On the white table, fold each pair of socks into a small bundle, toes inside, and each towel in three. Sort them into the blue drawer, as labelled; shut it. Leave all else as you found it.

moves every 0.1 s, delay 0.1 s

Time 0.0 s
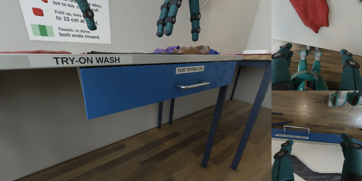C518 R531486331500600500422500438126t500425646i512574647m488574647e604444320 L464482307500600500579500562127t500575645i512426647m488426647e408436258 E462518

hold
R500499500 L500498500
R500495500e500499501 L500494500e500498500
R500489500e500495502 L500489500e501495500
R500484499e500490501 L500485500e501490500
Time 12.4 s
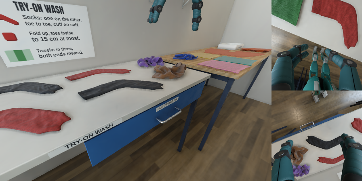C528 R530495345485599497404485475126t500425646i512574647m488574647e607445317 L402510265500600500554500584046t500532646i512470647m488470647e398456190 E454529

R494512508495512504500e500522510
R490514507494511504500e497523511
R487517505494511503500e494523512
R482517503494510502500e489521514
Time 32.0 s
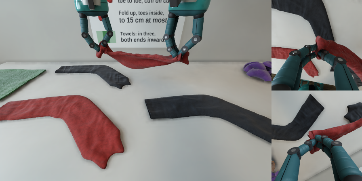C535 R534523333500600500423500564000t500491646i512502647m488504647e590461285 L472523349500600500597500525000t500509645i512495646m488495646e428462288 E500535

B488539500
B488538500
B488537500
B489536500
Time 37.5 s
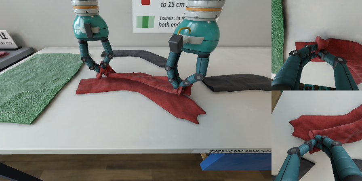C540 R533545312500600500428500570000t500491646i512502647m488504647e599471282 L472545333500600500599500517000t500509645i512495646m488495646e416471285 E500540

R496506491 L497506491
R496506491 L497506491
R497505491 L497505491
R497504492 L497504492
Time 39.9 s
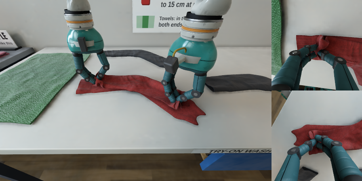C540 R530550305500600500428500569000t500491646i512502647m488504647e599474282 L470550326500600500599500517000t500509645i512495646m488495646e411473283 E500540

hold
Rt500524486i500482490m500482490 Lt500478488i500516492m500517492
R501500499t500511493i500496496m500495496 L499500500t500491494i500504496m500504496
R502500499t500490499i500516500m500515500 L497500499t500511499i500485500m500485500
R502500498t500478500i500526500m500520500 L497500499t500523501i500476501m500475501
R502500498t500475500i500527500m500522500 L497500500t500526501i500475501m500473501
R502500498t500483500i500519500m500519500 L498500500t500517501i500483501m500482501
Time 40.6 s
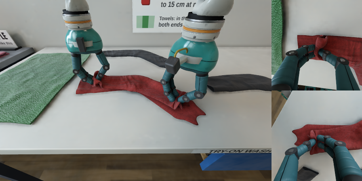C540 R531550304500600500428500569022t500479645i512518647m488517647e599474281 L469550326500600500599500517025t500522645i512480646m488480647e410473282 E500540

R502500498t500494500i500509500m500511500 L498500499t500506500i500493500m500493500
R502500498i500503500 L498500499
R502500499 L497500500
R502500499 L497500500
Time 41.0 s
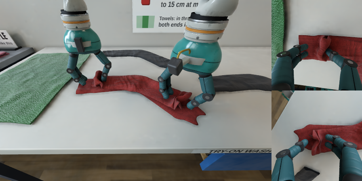C540 R532550304500600500428500569046t500468645i512531646m488531647e600474281 L468550326500600500599500517047t500533645i512469646m488469647e410473282 E500540

R502501498 L498500499
R502501498 L498501499
R502501498 L497501500
R502501498 L497501500
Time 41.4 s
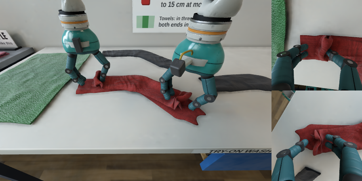C540 R533551303500600500428500569046t500468645i512531646m488531647e601474280 L467550326500600500599500517047t500533645i512469646m488469647e409473282 E500540

R501501498 L497501500
R501501498 L498501499
R502501498 L498501499
hold
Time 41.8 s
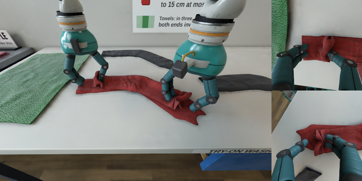C540 R533551302500600500428500569046t500468645i512531646m488531647e602474280 L466551326500600500599500517047t500533645i512469646m488469647e408473281 E500540

hold
R500501500 L500501500
hold
L500501500
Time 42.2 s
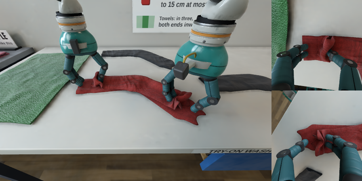C540 R534551302500600500428500569046t500468645i512531646m488531647e602474280 L466551326500600500599500517047t500533645i512469646m488469647e408473281 E500540

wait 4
R500499501t500505500i500495500m500495500 L501499500t500495500i500505500m500505500
R499498501t500512500i500488500m500488500 L501497500t500488500i500512500m500512500
R499497501t500509500i500492500m500492500 L502496501t500488500m500512500
R499497501t500507498i500495499m500495499 L502497501t500488500i500512500m500512500
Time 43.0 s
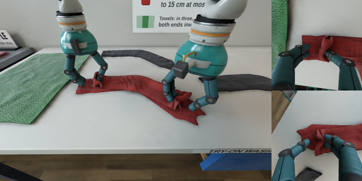C540 R533551302500600500428500569029t500477646i512523647m488523647e602474280 L466550326500600500599500517030t500524646i512478647m488477647e408473281 E500540

R499497501t500503500i500498500m500497500 L502498501t500494498i500504499m500505498
R498498501t500506498i500496499m500495499 L503498500t500497500i500502500m500503500
R498499502t500513496i500490497m500489497 L504498501t500495499i500503499m500504499
R497499503t500501500i500499500m500499500 L505499501t500488496i500510497m500510497
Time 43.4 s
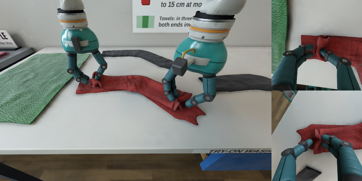C540 R533550303500600500428500570018t500483644i512519645m488518646e601474280 L467549326500600500599500517017t500517645i512483646m488483646e409473282 E500540

R497500503t500506499i500495499m500495499 L505500501t500499500i500501500m500501500
R497500503t500493503i500503502m500504502 L505501501t500493498i500506499m500506499
R498501502 Lt500506503i500497502m500496502
L501501500t500504502
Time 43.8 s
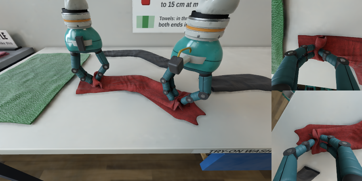C540 R532550304500600500428500569019t500481645i512518646m488518646e600474281 L469549326500600500599500517008t500512644i512488646m488488646e411473283 E500540

R500503500 L500503500
R500504500 L500504500
R500504500 L500504500
R500503500 L500503500
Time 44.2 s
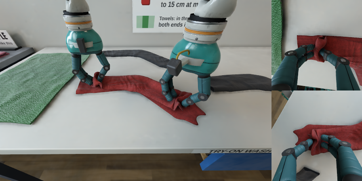C540 R532551304500600500428500569021t500480645i512519646m488519647e600475281 L469551326500600500599500517014t500516645i512485647m488485647e411474283 E500540

hold
R500501499 L500501500
hold
hold
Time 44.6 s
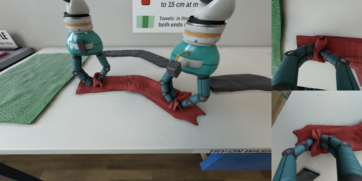C540 R532552304500600500428500569022t500480645i512519646m488519647e600475281 L469551326500600500599500517014t500516645i512485647m488485647e411474283 E500540

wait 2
R500501500 L500501500
R500502500 L500502500t500501500
R500503500 L500503500
R500503500 L500503500
R500503500
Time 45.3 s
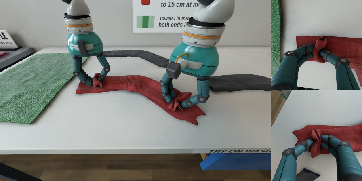C540 R532552304500600500428500570022t500480645i512519646m488519647e600475281 L469552326500600500599500517014t500515645i512485647m488485646e411474283 E500540

hold
Lt500502501
hold
Ri500501501
Rm500501501
hold
hold
Ri500502501m500502501
Lt500503501
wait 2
R501502499t500492500i500511501m500511500 L499502499t500512501i500491500m500490500
R502502499t500483500i500522500m500522500 L498502499t500524501i500483500m500479500
R502502499i500525499m500525499 L497501499t500530499i500480500m500472499
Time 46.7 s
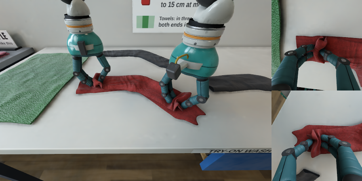C540 R532553304500600500428499569028t500477646i512521647m488522646e600475281 L469552326500600500599500517021t500519645i512482647m488482646e411474282 E500540

R502501499i500523499m500522499 L497501500t500528499m500479500
R502501499i500516499m500515499 L497502500500500500500t500519498m500493500
R502501499 L497501500i500496500m500502500
R502501498i500503500m500503500 L497501499t500504499
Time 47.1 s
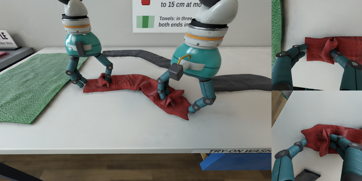C540 R532553303500600500428500569065t500463645i512546646m488545646e601475280 L468552326500600500599500517069t500549644i512465647m488460646e409474282 E500540

R502501498i500499500m500499500 L497501499t500498500
R502502498i500496501m500496501 L497502499t500495501
R502502498i500493501m500494501 L497502499t500492501
R502501498i500492501m500492501 L497502499t500491501
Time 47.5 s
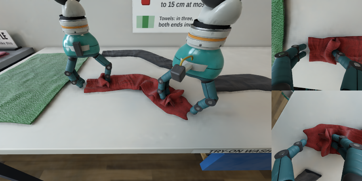C540 R533553302500600501428499569066t500463645i512546646m488546646e602475280 L467552326500600500599500517068t500548644i512464647m488463646e408474281 E500540

R502502498i500491501m500492501 L496502500t500491501
R502502498i500492500m500492500 L496502500t500491501
R503502498i500492500m500493500 L496503499t500492501
R503502498m500494500 L496503499t500493501
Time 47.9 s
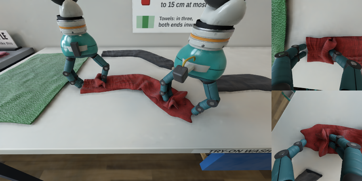C540 R534553302499600501428499569057t500463645i512537646m488537646e603475279 L465552326501600500599499517059t500539645i512464647m488463646e407474281 E500540

R502502498i500495500m500495500 L496502499t500494501
R502502498
hold
L498503500t500498500
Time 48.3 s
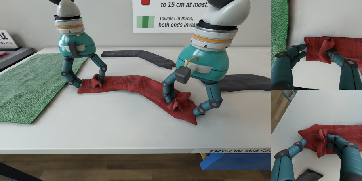C540 R535553301499600501428499569054t500463645i512534646m488534646e603475279 L465552326501600500599499517055t500535646i512464647m488463646e407474281 E500540

Ri500499501m500499501 L498502500
R500501500i500500501
Rm500500501 Lt500499499
Ri500501500
Rm500501500 Lt500500499
Ri500502500
Rm500502500
R500500500i500502500 L500500500t500500501
R498498502i500502500 L502498501
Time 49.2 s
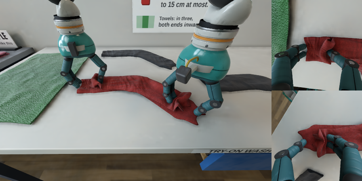C540 R535553301500600501428499569054t500463645i512534647m488535647e603475279 L464552325501600500599499517056t500536645i512464647m488463646e407474281 E500540

R497495504i500502500m500502500 L504495501
R496493504 L506492501t500501500
R495491504m500501500 L507491501
R494490505 L508491501
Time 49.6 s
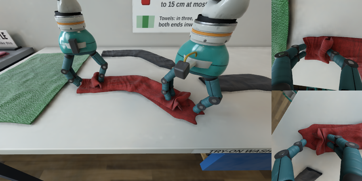C540 R533550302500600500428500569056t500463645i512536647m488536647e602474280 L466549326500600500599500517056t500536646i512464647m488463646e408472281 E500540

R494490506 L509490502
R494490507 L509490502
R494491506 L508491502
R494492505 L508492501
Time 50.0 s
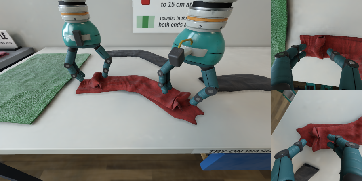C540 R531545305500600500428500569056t500463645i512536647m488536647e599472282 L470545326500600500599500517057t500537646i512464647m488463646e411471283 E500540

R495493505 L507493501
R495494504 L506494501
R497497503 L504496501
R499499501 L502499500
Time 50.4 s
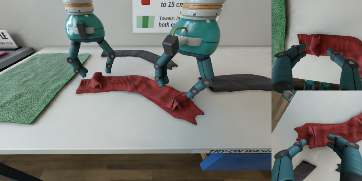C540 R529543307500600500428500569056t500463645i512536647m488536647e597471283 L473542327500600500599500517057t500537646i512464647m488463646e412469284 E500540

hold
hold
hold
R498501502 L503501501
R497502503 L505501501
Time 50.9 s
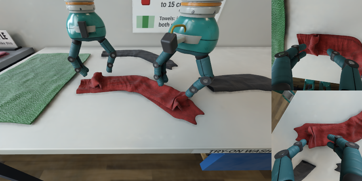C540 R528542307500600500428500570056t500463645i512536647m488536647e597471283 L473542327500600500599500517057t500537646i512464647m488463646e413470284 E500540

R496502504 L507502501
R496502504 L507502501
R496503504 L508503501
R496504503 L507504502
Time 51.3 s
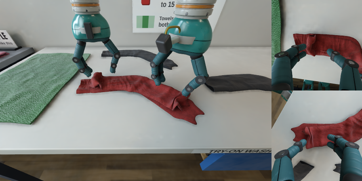C540 R527543309500600500428500570056t500463645i512536647m488536647e595471284 L476543327500600500599500517057t500537646i512464647m488463646e416470285 E500540

R497505502 L504505501
R499505501 L502506500
R500507500 L501507500
R500508500 L500508500
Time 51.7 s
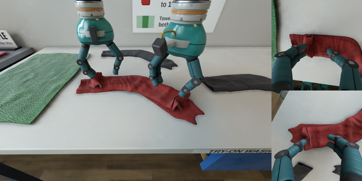C540 R526546310500600500428500570056t500463645i512536647m488536647e594473284 L478545328500600500599500517057t500537646i512464647m488463646e417472285 E500540

R500509500 L500509500
R499508500 L500509500
R499508500 L500508500
R500508500 L500508500
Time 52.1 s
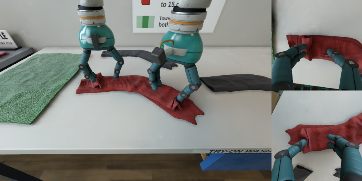C540 R526549310500600500428500569056t500463645i512536647m488536647e593475284 L478549328500600500599500517057t500537646i512464647m488463646e418474285 E500540

R501508500 L500508500
R501507500 L500507500
hold
Lm500501501
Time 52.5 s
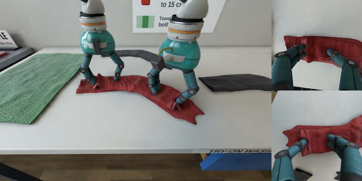C540 R526552310500600500428500569056t500463645i512536647m488536647e593477284 L478551328500600500599500517057t500537646i512464647m488463646e418475285 E500540

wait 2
R500501501 L500502500m500501500
R500502501
R499503500
R500503500 L500502499
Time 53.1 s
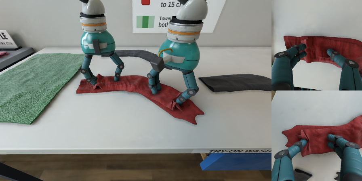C540 R526553310500600500428500569056t500463645i512536646m488536647e593477284 L478551328500600500599500517056t500537646i512464647m488464647e418475285 E500540

L500503500
R500502500
Rm500499500
R500503500
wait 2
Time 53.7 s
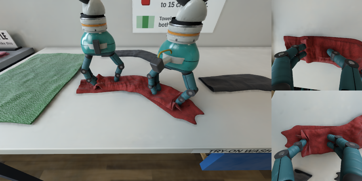C540 R526553310500600501428499569056t500463645i512536646m488536646e593477284 L478552328499600500599501517056t500537646i512464646m488464647e418475285 E500540

Rt500496500i500505501m500505500 Lt500505500i500496500m500497500
R501502499t500485500i500515500m500515500 L498502500t500515499i500486500m500486500
R502502498t500474499i500527499m500527499 L497502499t500526498i500474499m500475499
R503502497t500468498i500533498m500532498 L496502499t500530497i500468498m500468498
Rt500473496i500529496m500528496 L496502500t500526497i500471497m500472497
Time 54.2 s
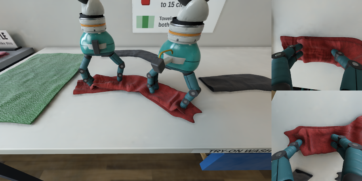C540 R526553309500600501428499569100t500440645i512557647m488558646e594477283 L477552328500600500599500517098t500559645i512443647m488444647e417475285 E500540

R502502498t500490498i500520496m500519496 L496502500t500519496i500480496m500480496
R502501498t500504501m500509498 L496501500t500510498i500498500
R503501498t500510502i500503499m500496501 L496501500t500494502i500509502m500496498
R502502497t500508502i500491503m500488503 L497501499t500484504i500507503m500500501
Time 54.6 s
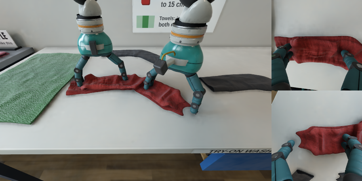C540 R528553308500600500428500569122t500435645i512576643m488573644e595477283 L475552327500600500599500517127t500572643i512432645m488426643e416475284 E500540

R502503497i500486503m500487503 L497502499t500478504i500508503m500511504
R503503498i500487503m500488502 L497503500t500475503i500512504m500519506
R504504498i500489502m500489502 L496504500t500470501i500519504m500526506
R504504497i500490502m500490502 L495504499t500471500i500520503m500524504
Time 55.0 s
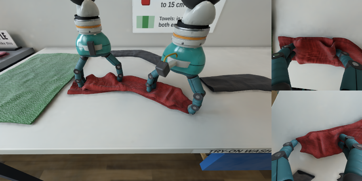C540 R528554308499600501428499569111t500438645i512566645m488565645e596477283 L474552327500600500599500517096t500552646i512441649m488438648e415475284 E500540

R504504497t500501500i500490503m500491503 L495505499m500519502
R505504497t500500499i500490503m500490503 L495505499t500487499i500508500m500511501
R505504497t500499500i500490503 L494504500t500496499i500501499m500503500
R505503497t500499500i500489502m500489502 L493503500t500502499i500495498m500497499
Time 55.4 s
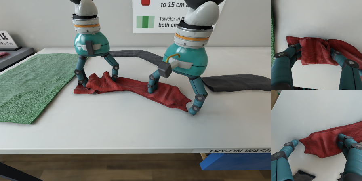C540 R528553307498600502428498569109t500438645i512565646m488564646e597477282 L473552327500600500599500516072t500541647i512453649m488452649e414475284 E500540

R506503496i500488502 L493503500t500506499i500491498m500492498
R506503496m500489502 L494502500t500505499i500492498m500492498
Ri500489501m500489502 Lt500501499m500495498
Li500498499
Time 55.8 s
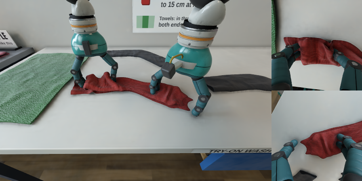C540 R529553306498600502428497569106t500438645i512561647m488561647e599477281 L472552326500600500599500517088t500551645i512446647m488446647e413475283 E500540

Ri500491501 L498502501
R503503498
hold
Ri500494501
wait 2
R503500499i500495501 L498499501
R503497499i500495502m500492501 L498495501
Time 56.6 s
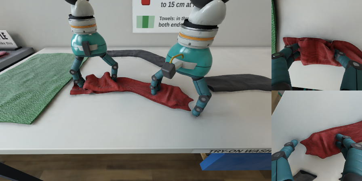C540 R530553306499600501428498569104t500438645i512558647m488559647e598477281 L472552326501600500599500517089t500551645i512445647m488446646e413475283 E500540

R502494499i500496502 L498492501
R501491500i500499501 L500491500
R500489501i500503500m500503500 L500490500
R500489500i500505499m500507499 L500488500t500514500i500494499m500493500
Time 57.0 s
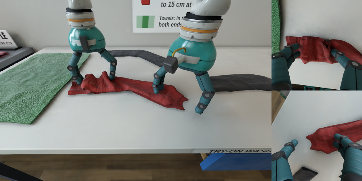C540 R530549306500600501428499569099t500438645i512556648m488553648e599475282 L471548327500600500599500517085t500548645i512445647m488446646e412473283 E500540

R500488500i500505498m500507499 L500487500i500494499
R499487500m500505499 L499487500i500495500
R499486500i500502499 L499486500t500505500
R500486500 L498487499
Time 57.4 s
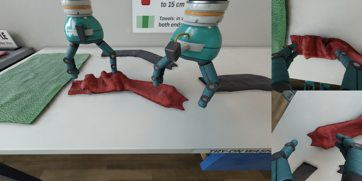C540 R530543305500600500428500569105t500438645i512560647m488560647e599472282 L471542327500600500599500517105t500561645i512439646m488440646e411469283 E500540

R500487500 L498488499
R500489500 L497488500
R500490501 L497489500
R500491501 L498491499
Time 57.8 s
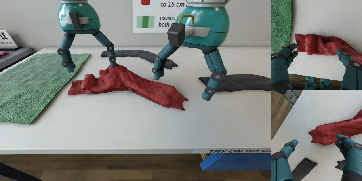C540 R530538306500600500428500570105t500438645i512560647m488561647e599469282 L470536326500600500599500517106t500562646i512439647m488439646e409467282 E500540

R500492500 L498492499
R500493500 L498493500
hold
hold
